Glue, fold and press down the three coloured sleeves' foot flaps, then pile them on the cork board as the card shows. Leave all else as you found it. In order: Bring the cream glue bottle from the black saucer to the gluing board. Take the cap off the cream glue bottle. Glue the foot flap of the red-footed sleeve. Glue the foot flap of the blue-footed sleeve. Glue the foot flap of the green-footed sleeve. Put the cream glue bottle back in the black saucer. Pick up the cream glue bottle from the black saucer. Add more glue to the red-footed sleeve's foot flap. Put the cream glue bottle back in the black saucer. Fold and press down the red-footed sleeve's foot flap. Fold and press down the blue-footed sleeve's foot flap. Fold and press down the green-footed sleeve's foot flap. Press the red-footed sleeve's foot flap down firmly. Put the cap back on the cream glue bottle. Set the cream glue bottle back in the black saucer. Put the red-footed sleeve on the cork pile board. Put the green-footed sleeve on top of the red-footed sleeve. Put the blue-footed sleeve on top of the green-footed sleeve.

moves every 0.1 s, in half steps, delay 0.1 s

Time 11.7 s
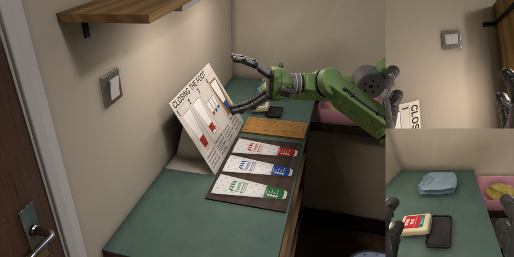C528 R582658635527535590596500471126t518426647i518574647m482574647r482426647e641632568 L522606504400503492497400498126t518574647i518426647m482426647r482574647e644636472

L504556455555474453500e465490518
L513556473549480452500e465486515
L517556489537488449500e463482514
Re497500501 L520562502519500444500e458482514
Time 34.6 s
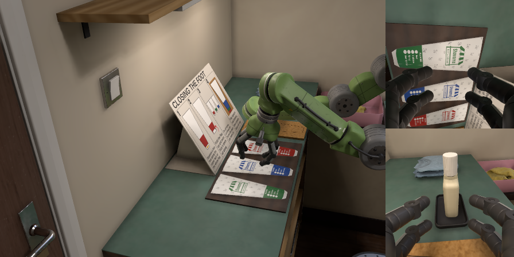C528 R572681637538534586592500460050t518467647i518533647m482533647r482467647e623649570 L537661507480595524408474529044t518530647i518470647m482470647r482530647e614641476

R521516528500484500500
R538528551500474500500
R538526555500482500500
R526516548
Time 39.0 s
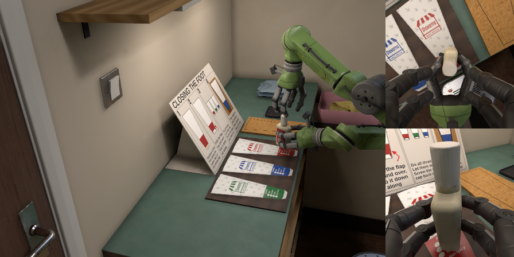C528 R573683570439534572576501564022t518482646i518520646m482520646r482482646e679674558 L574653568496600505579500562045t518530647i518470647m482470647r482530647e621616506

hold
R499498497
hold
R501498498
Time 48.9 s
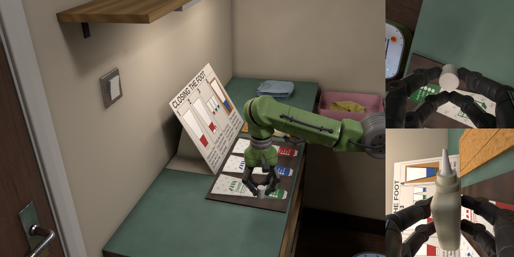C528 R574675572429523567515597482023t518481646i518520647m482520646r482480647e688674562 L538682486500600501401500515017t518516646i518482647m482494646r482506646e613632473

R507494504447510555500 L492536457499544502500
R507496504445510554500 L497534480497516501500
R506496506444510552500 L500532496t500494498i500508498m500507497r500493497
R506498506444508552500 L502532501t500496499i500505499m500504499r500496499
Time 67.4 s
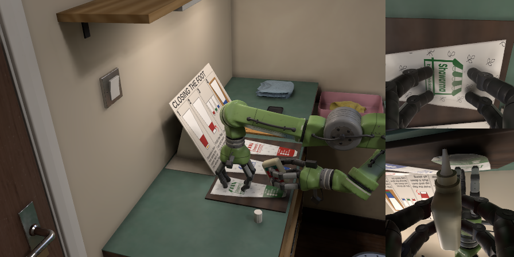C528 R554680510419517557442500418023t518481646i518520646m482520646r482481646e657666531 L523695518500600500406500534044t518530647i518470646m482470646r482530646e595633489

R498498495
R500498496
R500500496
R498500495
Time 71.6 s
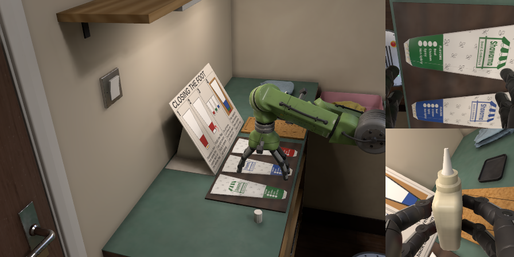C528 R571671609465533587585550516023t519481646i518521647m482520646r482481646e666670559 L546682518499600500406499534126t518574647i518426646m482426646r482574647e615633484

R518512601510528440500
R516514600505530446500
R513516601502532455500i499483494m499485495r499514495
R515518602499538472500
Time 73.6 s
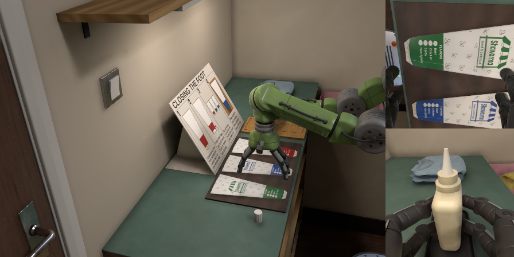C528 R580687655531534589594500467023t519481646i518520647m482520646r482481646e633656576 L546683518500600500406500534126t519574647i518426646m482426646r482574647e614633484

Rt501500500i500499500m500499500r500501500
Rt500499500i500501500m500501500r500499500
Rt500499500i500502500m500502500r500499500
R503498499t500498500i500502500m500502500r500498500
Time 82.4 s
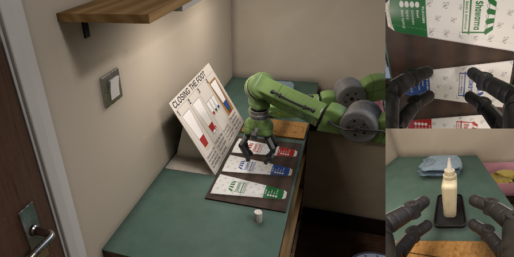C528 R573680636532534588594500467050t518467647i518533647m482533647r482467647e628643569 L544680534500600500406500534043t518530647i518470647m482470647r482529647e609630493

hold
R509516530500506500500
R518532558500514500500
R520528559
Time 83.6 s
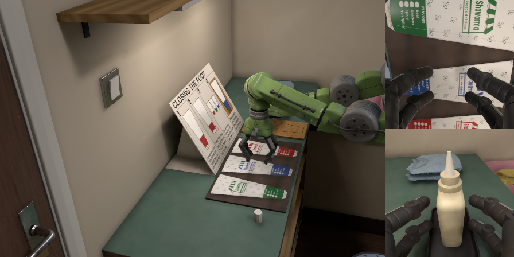C528 R579687654537534586592500461049t518467647i518532647m482533647r482467647e626643577 L544680534500600500406500534043t518530647i518470647m482470647r482529647e608630493

Rt500505500i500495500m500495500r500505500
Rt500505500i500495500m500495500r500505500
R503498499t500505500i500495500m500495500r500505500
Rt500505500i500495500m500495500r500505500
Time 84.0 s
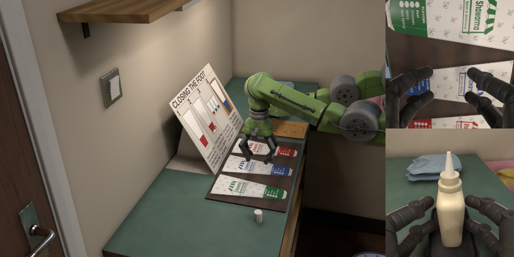C528 R579687654537534586592500461036t518474647i518526647m482526647r482474647e627643577 L544680534500600500406500534043t518530647i518470647m482470647r482529647e608630493

Rt500505500i500495500m500495500r500505500
Rt500505500i500495500m500495500r500505500
Rt500505500i500495500m500495500r500505500
Rt500505500i500494500m500499500r500505500
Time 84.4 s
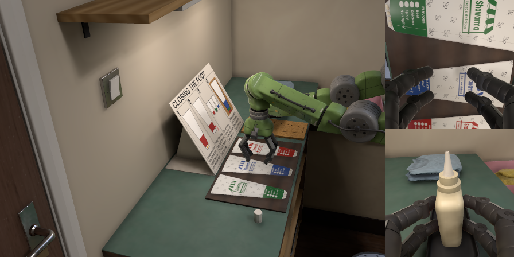C528 R579687654537534586592500461026t518480647i518522647m482522647r482479647e627643577 L544680534500600500406500534043t518530647i518470647m482470647r482529647e608630493

Rt500501500i500500499r500505500
R503498499t500503498i500495498m500495498r500504498
Rt500507497i500488496m500488496r500509497
Rt500511496i500482494m500482494r500514494
R502494496t500511496
R499478493m500484495r500515495
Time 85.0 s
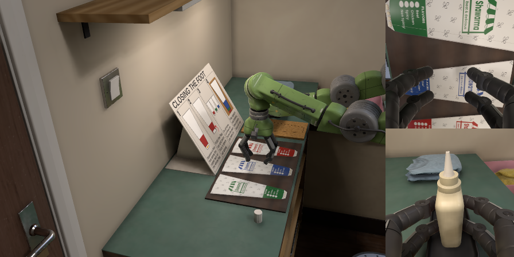C528 R579687654537534586592500461023t518481646i518520646m482520646r482481646e627644577 L544680534500600500406500534043t518530647i518470647m482470647r482529647e608630493

R499460490m500485495
R498452487
R498454487
R499470493
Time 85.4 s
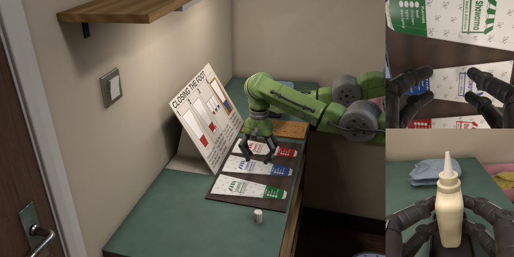C528 R578678651536534587592501461023t518481646i518520646m482520646r482481646e628642576 L544680534500600500406500534043t518530647i518470647m482470647r482529647e608630493

hold
hold
Ri500485495r500514495
R503496495500498500500t500510497i500486496m500487496r500513496
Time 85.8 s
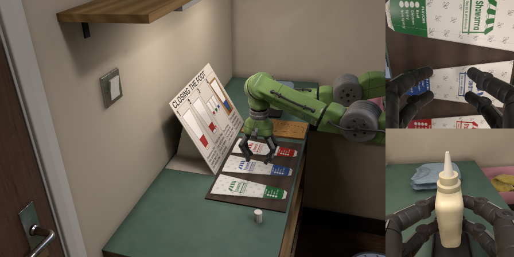C528 R578678651537534586592500461023t518481646i518520646m482520646r482481646e628642576 L544680534500600500406500534043t518530647i518470647m482470647r482529647e608630493

R503488479500482500500t500509497i500487496m500488496r500512496
R504480459501466503500i500488496r500511496
R508476443502456513500t500508497m500489496
R510472432504452525500
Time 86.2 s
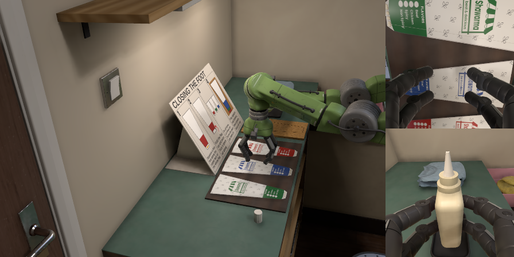C528 R578675646520535591597502478023t518481646i518520647m482520646r482481646e644650569 L544680534500600500406500534043t518530647i518470647m482470647r482529647e608630493

R509474430504454543500i500489496
R508476431498462563500m500489497r500510497
R508482436490468572500
R506486439484470575500t500507498
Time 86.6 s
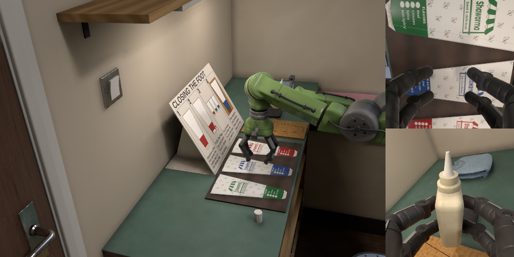C528 R578669630476534591591540509023t518481646i518520647m482521646r482481646e672658561 L544680534500600500406500534043t518530647i518470647m482470647r482529647e608630493

R505490441473470574500
R505492441463470571500
R507494442456474567500 L502500501
R507498442449480563500 L502500505
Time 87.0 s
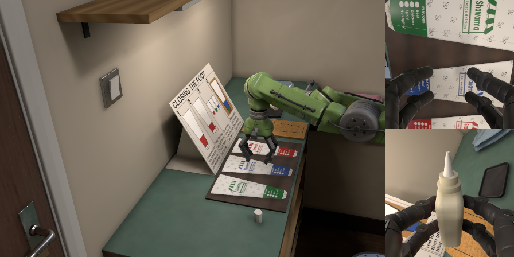C528 R578667617440530574554583511023t518481647i518520647m482521647r482481646e693661558 L544680534500600500406500534043t518530647i518470647m482470647r482529647e608630493

R503502440445486563500 L502502522
R501504439440494560500 L502504542
R500508438437504557500 L502504556
R500510438434514553500 L502506558
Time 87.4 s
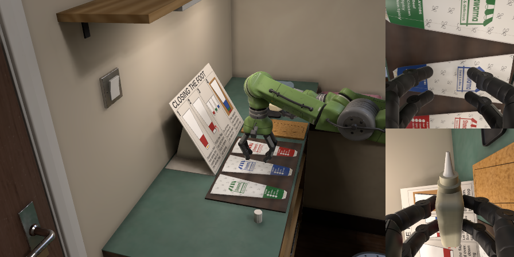C528 R578666603422525557511596473023t518481647i518520647m482521647r482481646e703663557 L544681541500600500406500534043t518530647i518470647m482470647r482529647e606629498

R500512438435518551500 L505506557
R501514436435518551500 L505504557
R499516436434518550500 L503504557
R498516437434518550500 L503506557
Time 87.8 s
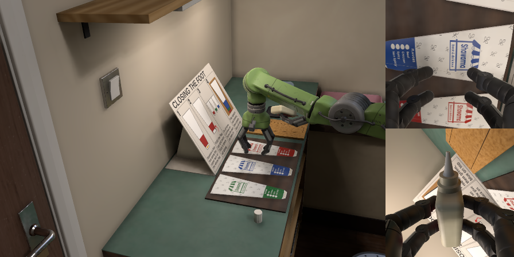C528 R578668589420521556471568433023t518481647i518520647m482521647r482481646e704666563 L544683554500600499406500534043t518530647i518470647m482470647r482529647e603627507

R499518440437516548500 L502506558
R498520444441514545500 L502506558
R500518454451512539500 L503504557
R501514464464510528500 L503504557
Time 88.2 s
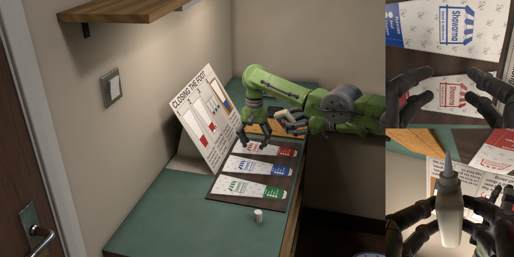C528 R577672577419518556446517417023t518481647i518520647m482520647r482481647e700669566 L545684567500600499406500534043t518530647i518470647m482470647r482529647e600623515

R501508478478506515500 L503504549
R499502490492502507500 L502502538
L502500522
hold
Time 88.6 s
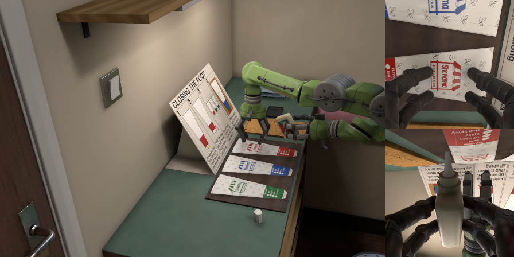C528 R577674573420517557442500418023t518481647i518520646m482520647r482481647e699670566 L545685578500600499406500534044t518530647i518470647m482470647r482529647e598619522

hold
hold
hold
hold
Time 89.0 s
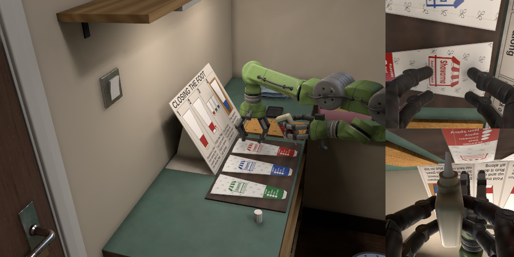C528 R577674573420517557442500418023t518481647i518520646m482520647r482481647e699670566 L545685578500600500406500534044t518530647i518470647m482470647r482529647e598619522

hold
hold
R504508497 L502518496
R504518497 L502536496
R501516498 L501534498
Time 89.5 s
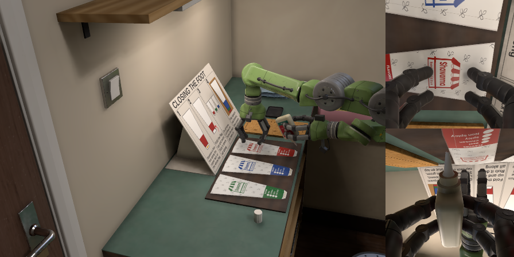C528 R577676573420517557442500418023t518481647i518520646m482520647r482481647e699670566 L545691578500600500406500534044t518530647i518470647m482470647r482529647e598620522

R501510498 L501524498
R501506498 L502520496
R501506498 L502518496
L501510498
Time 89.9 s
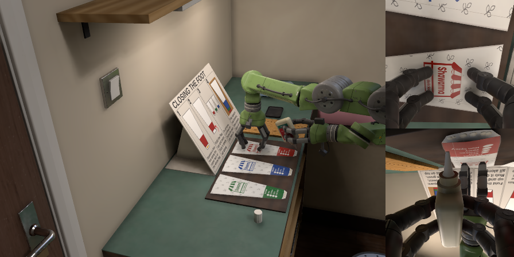C528 R577678573420517557442500418023t518481647i518520646m482520647r482481647e699670566 L545695578500600500406500534044t518530647i518470647m482470646r482529647e598622522

hold
hold
hold
R500506500498498499500t500510496i500486495m500486495r500514494 Li500501500m500501500
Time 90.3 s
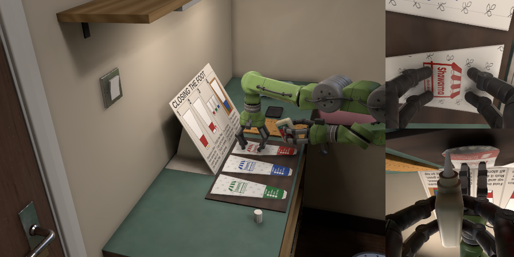C528 R577678573419517557442500418023t518481647i518520646m482520647r482481647e699670566 L545695578500600500406500534044t518530647i518470646m482470646r482529646e597621522

R500512500t500511496i500485495m500485495r500515494
R500510500
R499504497i500484495 Lr500501500
hold
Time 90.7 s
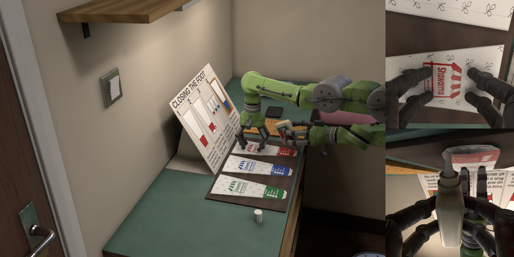C528 R577680573419518556443500418023t519481646i518520646m482520646r482482646e699670566 L545695578500600500406500534044t518530647i518470646m482470646r482529646e597621522

hold
hold
hold
R500500496
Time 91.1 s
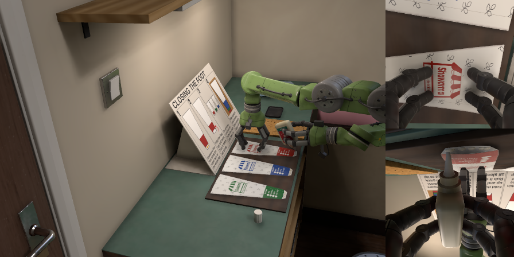C528 R577680573419518556443500418022t519481646i518520647m482520646r482482646e699670566 L545695578500600500406500534044t518530647i518470646m482470646r482530646e597621522

hold
R500498496 Lm500502501
R500498496
R500498496 Li500501501
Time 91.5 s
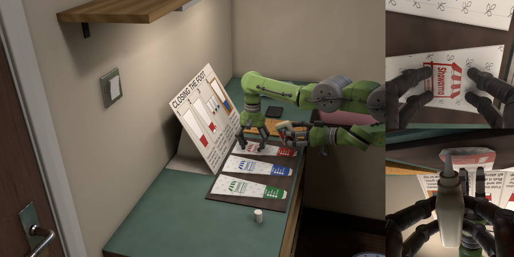C528 R577680572419518556443500418022t519481646i518520647m482520646r482482646e699670566 L545695578500600500406500534044t518530647i518470646m482470647r482530646e597621522

R500498496
hold
R497498496
hold
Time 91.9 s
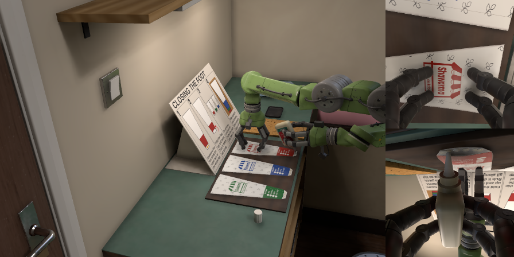C528 R576680572419518556443500418022t519481646i518520647m482520646r482482646e698670566 L545694578500600500406500534043t518530647i518470647m482470647r482530646e597621522

R500498496 Li500500499
R500492496 Lm500501500
R498486495
R499478493
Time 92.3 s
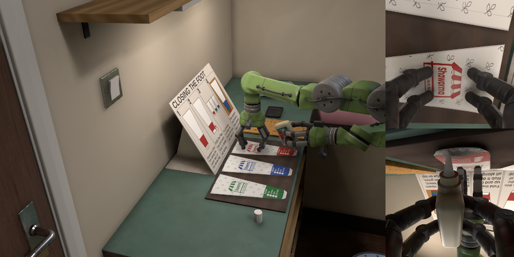C528 R576679571419518556443500418022t519481646i518520647m482520646r482482646e698670566 L545695578500600500406500534043t518530647i518471646m482470647r482530646e597621522

R499474493 Lm500501500
R498482495
hold
R501498498
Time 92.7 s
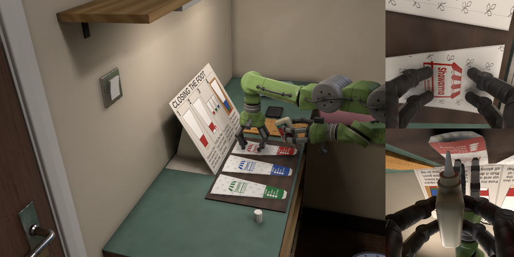C528 R576676570419518556443500418022t519481646i518520647m482520646r482482646e697670566 L545695578500600500406500534043t518530647i518470646m482470646r482530646e597621522

hold
R502498501503500499500
R502494513515496490500 L502500496
R503490529528492479500 L502494496
R503484545544490465500 L504484497
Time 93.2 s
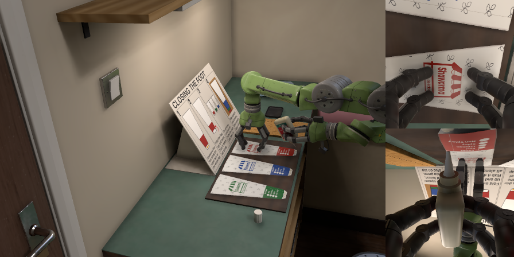C528 R576674575419519556447519417023t519481646i518520647m482520646r482482646e699670566 L545694578500600500406500534043t518530647i518470646m482471647r482530646e597622522

R503478557559486455500 L504476497t500503500i500497500m500497500r500503500
R506478560564484450500 L504478497t500508500i500491500m500491500r500508500
R506482560564484450500 L502484496t500514500i500486500m500486500r500513500
R505484562565482451500 L501488498t500517500i500483500m500482500r500517500
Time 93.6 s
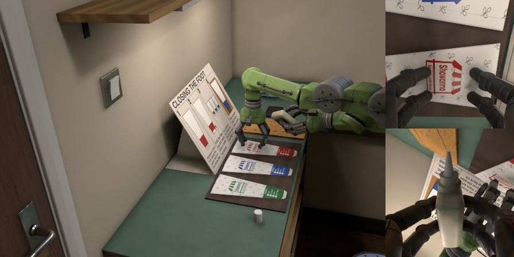C528 R577671589420523555475571434023t519481646i518520647m482520646r482482646e703667562 L545690578500600500406500534064t518541647i518460646m482461647r482539647e598621522

R504488564566482450500 L500494496t500517500i500482500m500481500r500518500
R504490564565482449500 L506496481t500517500i500482500m500481500r500519500
R505490562564484450500 L512492466t500515500i500482500m500482500r500519500
R505492562563490448500 L517490457t500518500i500482500m500482499r500518500
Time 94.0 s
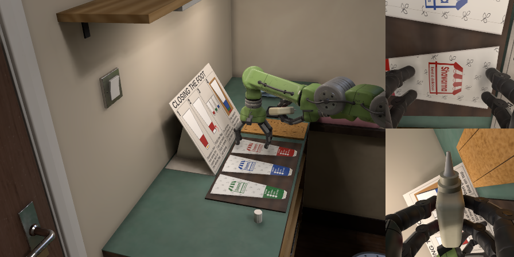C528 R577669602421526556509595470023t519481646i518520647m482520647r482482646e702664557 L546689575500600500406499534103t519560647i518441647m482440647r482560647e600624519

R503496561562498445500 L517488452t500512500i500485500m500486499r500514499
R500498562558508440500 L516490450
R499502561552518437500 L515490451t500505499r500503500
R500504559546524436500 L517490452t500503499
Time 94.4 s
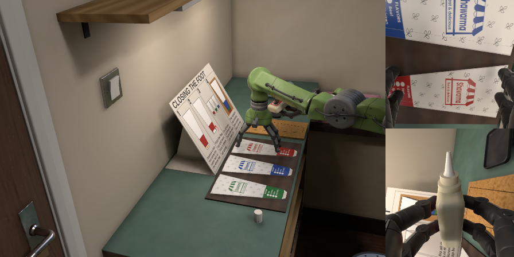C528 R578670618440531574556582511023t518481646i518520647m482520647r482482646e692663558 L550686563499600501406499534126t519574646i518426647m482426646r482574646e605630510

R501504557543528434500 L517490452t500501500
R499506556537528429500e447498510 L517488452e517500468
R498508558529528427500 L517488452
R497514564518534425500 L517490452498502499500
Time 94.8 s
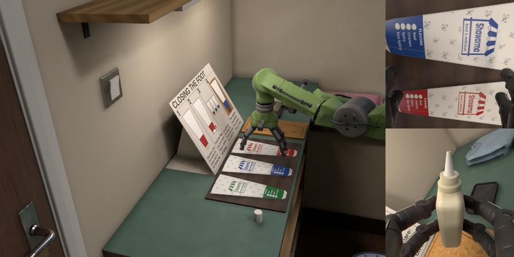C528 R578672633475533591592537512023t518481646i518520647m482520646r482482646e673661561 L553684553499600501406499534126t519574647i518426647m482426646r482574647e610632503

R497518569510538428500 L516492454
R495520572503544445500 L511492463
R495524572500550463500 L508492473
R497520560498548483500 L506496485
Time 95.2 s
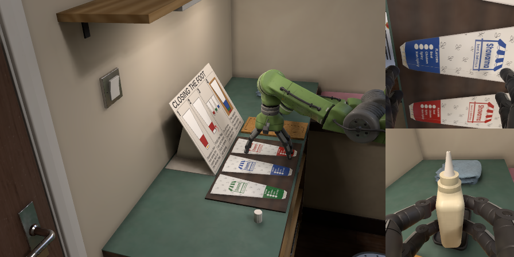C528 R579677647515534593599502484022t518481646i518520647m482520646r482482646e644652570 L555683547499600501406499535126t519574647i518426647m482426646r482574647e614634497

R498512545498538495500
R501504523500522500500
hold
hold
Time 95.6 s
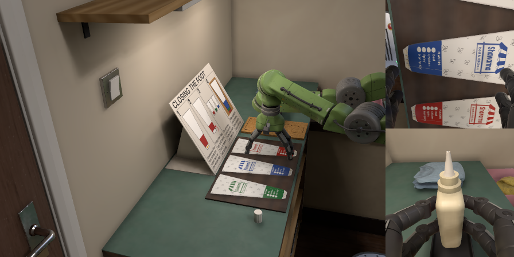C528 R579680654532534588594500466022t518481646i518520647m482520646r482482646e632645576 L555683546500600500406500535126t519574647i518426647m482426646r482574647e614634497

R502496496499500502500
hold
L501500498
hold
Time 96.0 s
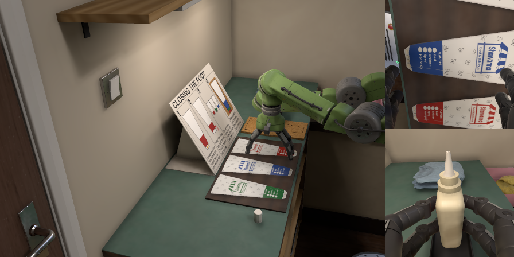C528 R579680654532534588594500466022t518481646i518520647m482520646r482482646e632645576 L555683546500600500406500535126t519574647i518426647m482426646r482574647e614633497

hold
hold
L503500499
hold
hold
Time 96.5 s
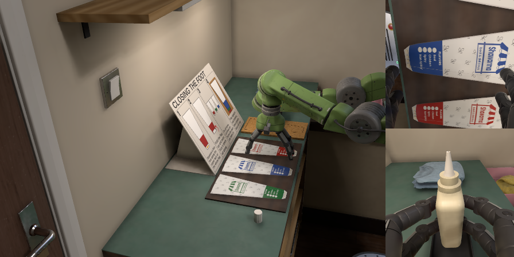C528 R579680654532534588594500466022t518481646i518520647m482520646r482482646e632645576 L555683546500600500406500535126t519574647i518426647m482426646r482574647e614634497

hold
R503512499 L502498496
R503528499
R502528496
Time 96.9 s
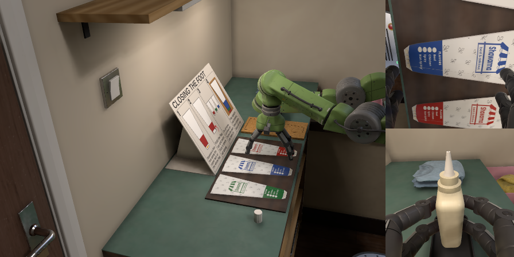C528 R579683654532534588594500465022t518481646i518520647m482520646r482482646e631646576 L555683546500600500406500535126t519574647i518426647m482426646r482574647e614634497

R501520498
R501516498
R501512498t500508498i500487496m500488496r500511497
Rt500503499i500496499m500496499r500504499
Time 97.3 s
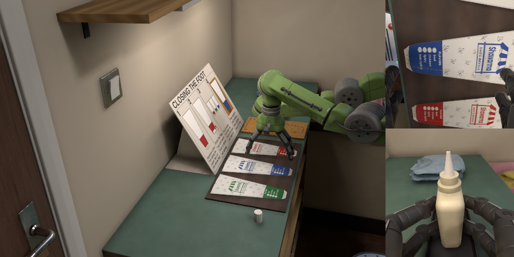C528 R579687654532534588594500465023t518481646i518520647m482520647r482481646e630646576 L555683546500600500406500535126t519574647i518426647m482426646r482574647e614634497

R504500497t500499500i500501500m500501500r500499500
Rt500499500m500501500
Rt500498500i500502500m500502500r500499500
Rt500498500i500502500m500502500r500498500
Rt500494500i500505500m500505500r500494500
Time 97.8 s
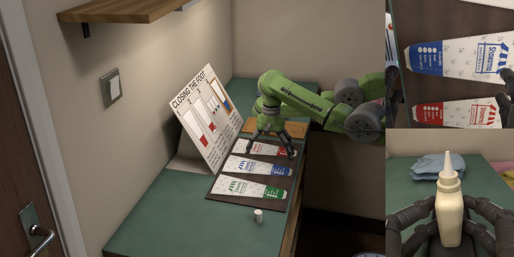C528 R579688654532534588594500466028t518478647i518523647m482523647r482479647e630646576 L555683546500600500406500535126t519574647i518426647m482426646r482574647e614634497

Rt500489500i500510500m500510500r500488500
Ri500509500
hold
hold
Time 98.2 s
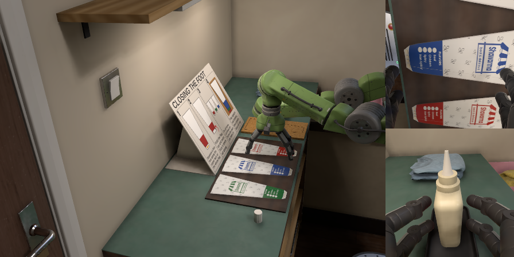C528 R579688654532534588594500466049t518467647i518532647m482532647r482467647e630646576 L555683546500600500406500535126t519574647i518426647m482426646r482574647e614634497

hold
R500496496
R494494481
R489490462
R481480439
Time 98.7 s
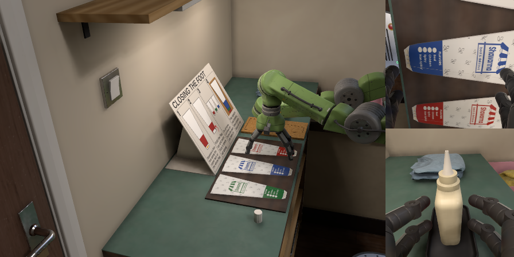C528 R578687651532534588594500466049t518467647i518533647m482533647r482467647e630646574 L555683546500600500406500535126t519574647i518426647m482426646r482574647e614634497

R478470424499502502500t500498500i500503500m500502500r500498500
R486468417493508512500t500492500i500508500m500508500r500492500
R499474415488518526500t500487500i500513500m500513500r500487500
R514486416482528541500t500488500i500512500m500513500r500488500
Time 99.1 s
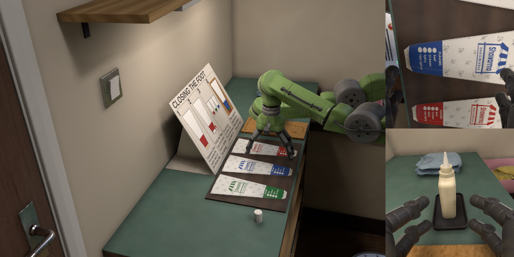C528 R574681632533541585591508460063t518460647i518539647m482539647r482460647e629644568 L555683546500600500406500535126t519574647i518426647m482426646r482574647e614634497

R525498416475534550500
R530504416473538554500
R530506416472540555500
R530506416472540555500
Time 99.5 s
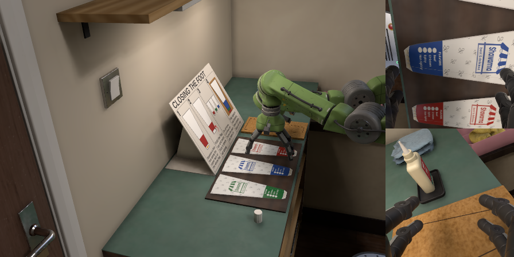C528 R579682616532566568573529438078t518453647i518547647m482547647r482453647e637645564 L555683546500600500406500535126t519574647i518426647m482426646r482574647e614634497

R531508414472538555500
R533508415472538555500
R533508415472538555500 L503498504
R532510417473538554500 L513496526
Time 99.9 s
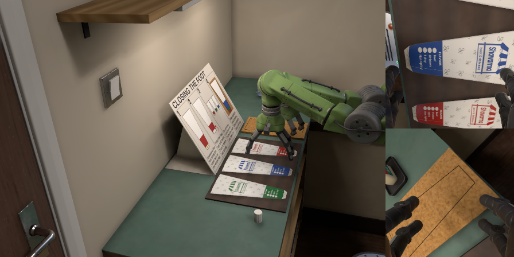C528 R585685596514588546538538416078t518453647i518547647m482548647r482453647e652652562 L555683546500600500406500535126t519574647i518426647m482426646r482574647e614634497

R532510417473538554500 L524492547
R533510415470538554500 L529490559
R535512414470538554500 L532490563
R534512416473538554500 L531490565
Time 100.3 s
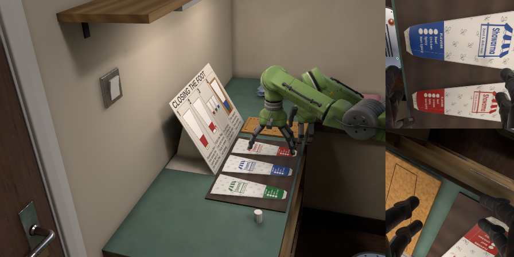C528 R592688575481595525493524403078t518453647i518547647m482548647r482453647e671666560 L561681559500600500406500535126t519574647i518426647m482426646r482574647e614632504

R532512417473536554500 L530490562
R527508430476530544500 L526492548502498501500
R521504450483520532500 L518492533
R511504472490510518500 L509494516
